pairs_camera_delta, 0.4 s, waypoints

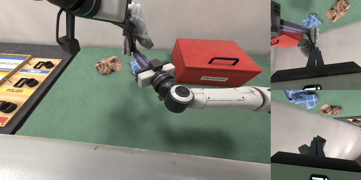R 6 -155 410, -43 -69 58, -90 35 -25, 2. L -34 -218 313, 31 -33 89, -93 -30 21, 4. Base. Head 6 54. Camera 1268, 0 -58 -81

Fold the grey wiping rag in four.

R: position x=+8 y=+4 z=-5 rotation rx=+1.3 ry=-6.4 rz=-7.3 grip=-2 | L: position x=-10 y=+9 z=+9 rotation rx=+0.0 ry=+5.8 rz=+8.3 grip=-4 | base forward=+0 left=+0 turn_left=+0.0
